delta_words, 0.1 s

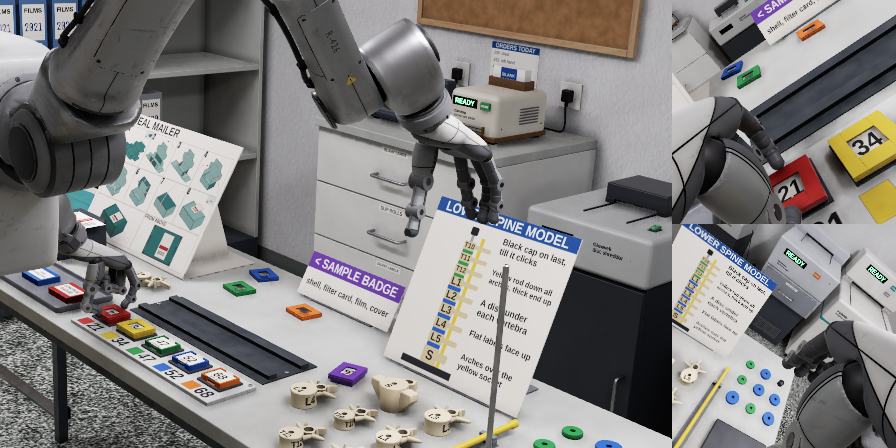R 153 381 1308, 0 100 0, 77 0 64, 104, tips 9 -10 133, 25 112 135, 7 113 135, -11 113 131. L -376 756 1888, 8 100 -6, -76 2 -65, 24, tips 15 -22 122, 17 -76 124, 7 -48 68, -11 -46 60. Base. Camera 782, 1 29 96, 100 -5 0

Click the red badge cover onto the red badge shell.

R right 0 L right 1 down 9 tipaway 0 close 15t501485496i502515495m500500500r500500500 B500500500
